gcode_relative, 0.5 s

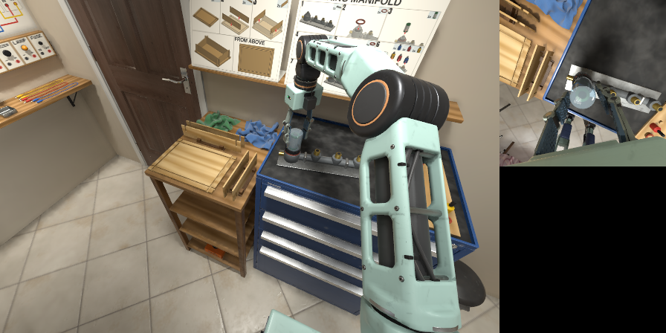R 622 262 127, -1 -1 -100, 69 -72 0, 60. Base. Camera -6 167 608, 63 28 -72, 40 -92 0

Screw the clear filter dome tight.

G91 G1 X0.1 Y-0.4 Z0.3 A0.4 B0.0 C47.1 S59.8
